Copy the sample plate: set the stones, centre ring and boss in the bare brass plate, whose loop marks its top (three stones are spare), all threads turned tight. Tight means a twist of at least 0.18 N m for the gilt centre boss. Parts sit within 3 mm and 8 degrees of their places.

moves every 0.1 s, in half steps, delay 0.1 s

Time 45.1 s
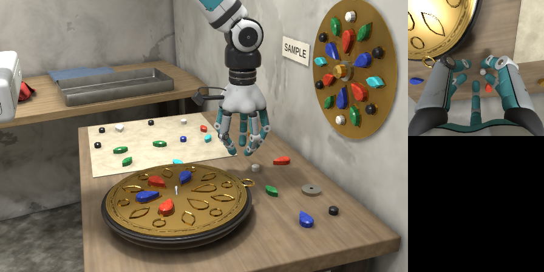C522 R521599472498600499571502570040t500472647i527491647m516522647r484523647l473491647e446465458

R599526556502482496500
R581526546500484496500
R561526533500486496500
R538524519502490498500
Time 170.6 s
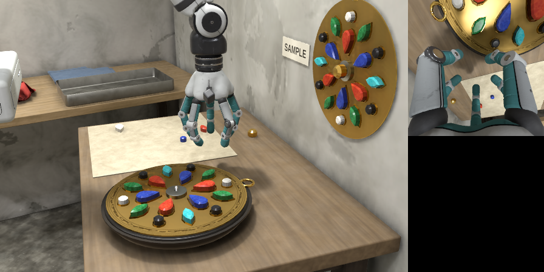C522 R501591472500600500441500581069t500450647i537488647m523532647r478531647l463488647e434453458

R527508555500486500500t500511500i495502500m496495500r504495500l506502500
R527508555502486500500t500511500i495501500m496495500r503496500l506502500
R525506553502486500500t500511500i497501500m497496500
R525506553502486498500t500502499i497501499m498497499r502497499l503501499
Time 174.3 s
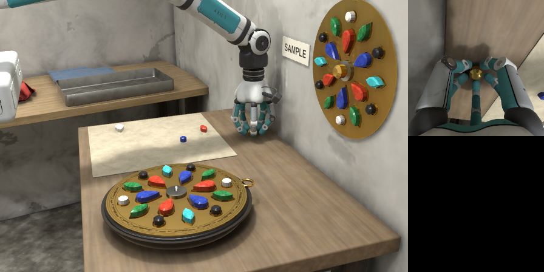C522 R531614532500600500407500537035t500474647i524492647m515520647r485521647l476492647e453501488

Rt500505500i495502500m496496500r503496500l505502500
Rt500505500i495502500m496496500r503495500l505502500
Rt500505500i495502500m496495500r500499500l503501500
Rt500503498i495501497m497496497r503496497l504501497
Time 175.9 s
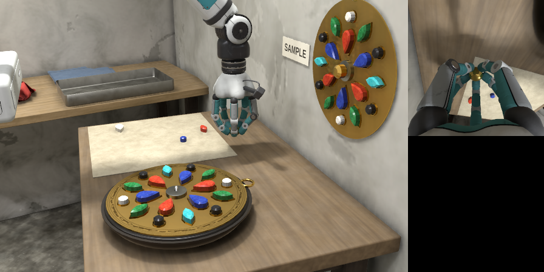C522 R514599497500600500407500536022t500481646i518494647m511515646r489516646l482494646e444467471

R445484389
R445486387500498500500
R445488387
R443490389
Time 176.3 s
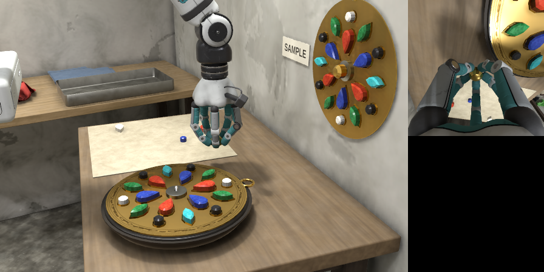C522 R502596472501600501407500536022t500481646i518494647m511515646r489516646l482494646e437456458

R445492389
R446496391
R448500397
R456504415
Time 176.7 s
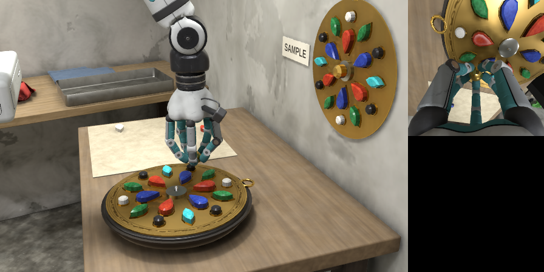C522 R492595451501600501406500535022t500481646i518494647m511515646r489516646l482494646e431449446

R467508435498498500500
R481512460
R488512480
R494506492
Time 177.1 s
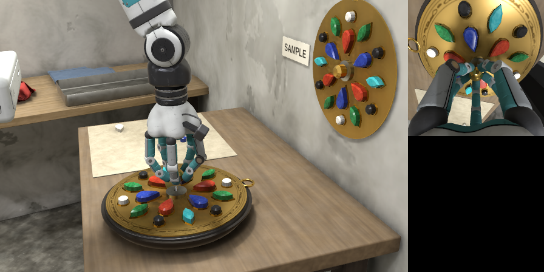C522 R483597433501600501406500534022t500481646i518494647m511515646r489516646l482494646e429448439

hold
hold
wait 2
R500500502
hold
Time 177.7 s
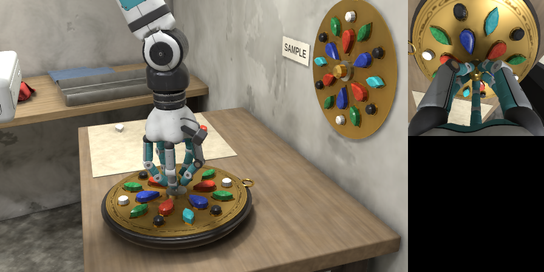C522 R482598432500600500406500534022t500481646i518494647m511515646r489516646l482494646e429448439

hold
hold
R498500500
R498502500i484504491m490488492l514505493
R500504498
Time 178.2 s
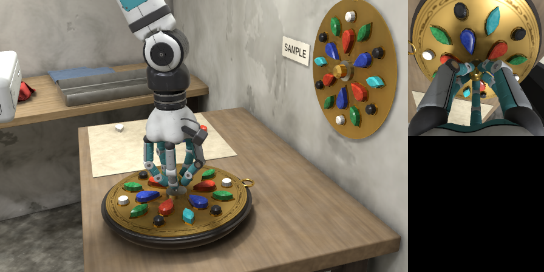C522 R483598432500600500406500534022t500481646i518494647m511515646r489516646l482494646e430449439

R500506498
R498506500
R496506500
R498504500
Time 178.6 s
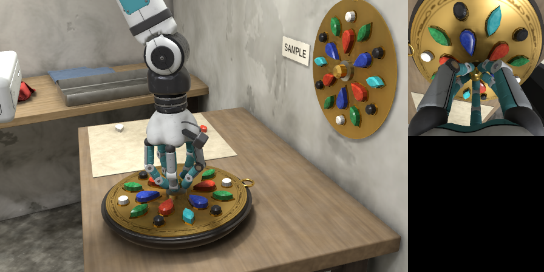C522 R483600432501600500406500534022t500481646i518495646m511515646r488516646l482494646e431449439

R498502500
hold
hold
R498500498500544502500m491488492r508487492l514506492
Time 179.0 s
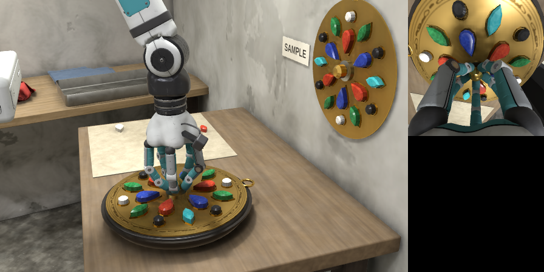C522 R483600432501600500406500534022t500481646i518495646m511515646r488516646l482494646e431450439

R498500498500588500500
R498500500500602500500
R498500500500604500500
R498500498500604500500
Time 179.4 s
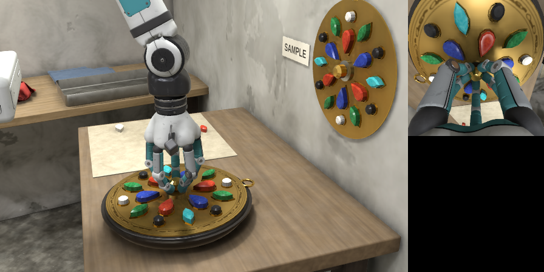C522 R483600432500600500445500583022t500481646i517494646m511515646r488516646l482494646e431450439

R498500498500602500500
R500500498500602500500
R500500498500604500500
R498500498500604500500
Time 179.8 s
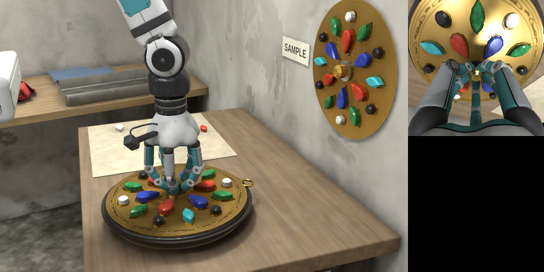C522 R483600432500600500521500598022t500481646i518494646m512515646r488516646l482495646e431450439

R498500498500602500500i485504491m490489492l514504492
R500500498500602500500
R500500498500602500500
R498500498500604498500
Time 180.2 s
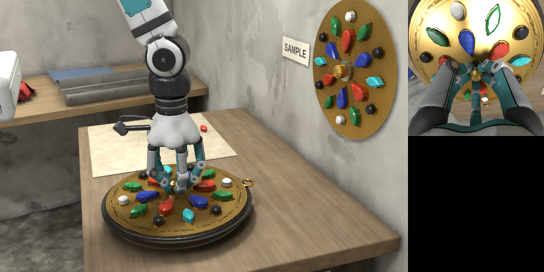C522 R483601432500600500584500554022t500481646i518494646m512515646r488516646l482494646e432450439

R498500498500604498500
R498500498502602500500
R498500498502602500500
R498500498500602500500
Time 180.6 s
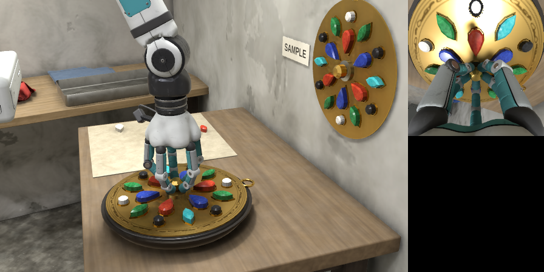C522 R483601432500600500597500478022t500481646i518494646m512515646r488516646l482494646e431450439

R498500498500602500500
R498500498500604500500
R498500498500604500500
R498498498500602500500
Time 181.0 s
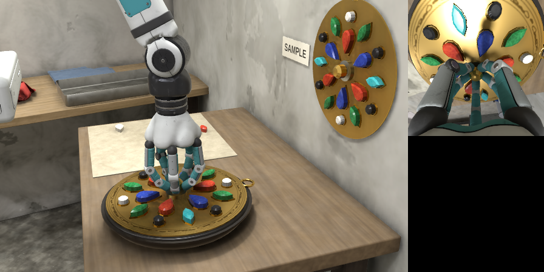C522 R483601432500600500552500415022t500481646i518494646m511515646r488516646l482494646e432450439

R498498498500602500500
R498500498500602500500
R498500498500604500500
R498498498500604500500
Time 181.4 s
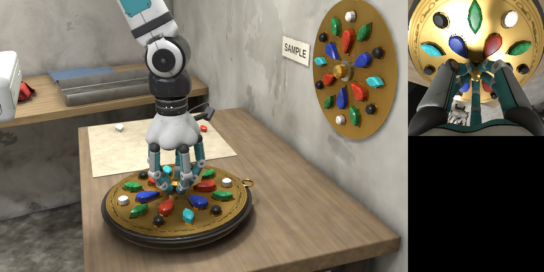C522 R483601432500600500476500403022t500481646i518494646m511515646r488516646l482494646e432450439

R498498498500602500500
R498500498500602500500i486504493m491491493r507489494l513504493
R498500498498602500500t500504498i494502497m496496497r503495497l506502497
R498500498498602500500t500499500i501500500m501500500r501500500l500501500
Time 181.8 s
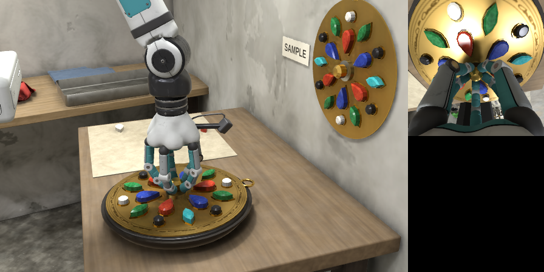C522 R483601432500600500414500449022t500481646i518494646m511515646r488516646l481494646e432450438

R498500500500576500500m501500500r500501500l499500500
R498500500500534500500t500499500i501500500m501500500
Ri501500500m500501500r499500500
Rt500498500i502499500m500502500r499501500l499499500
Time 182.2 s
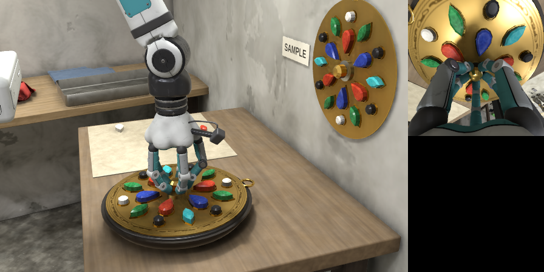C522 R483601432500600500400500492026t500479647i519494646m513516647r488517647l480494647e432450439

Rt500496499i504499499m502504499r497503499l497498499
Ri503499500m502503500l496498500
Rt500498500r499502500l497499500
R498498498500494500500i502499501m501502501
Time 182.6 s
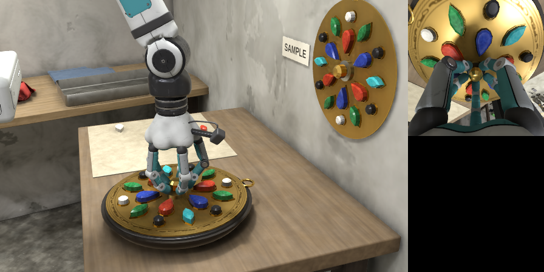C522 R483601432500600500400500491033t500475646i522493646m514519646r485520646l477492646e432450439

R498496498500460500500
R500496500500420498500
R498496500500402500500
R498498500500398500500
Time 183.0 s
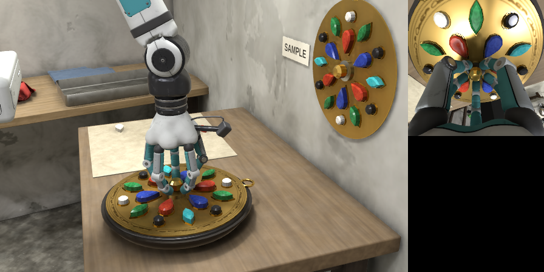C522 R483601432500600500408500461034t500475646i524492647m515520647r485520646l476492646e431450439

R500498500500398500500
R498498500500398500500
R498498500500396500500
R498500498500396500500
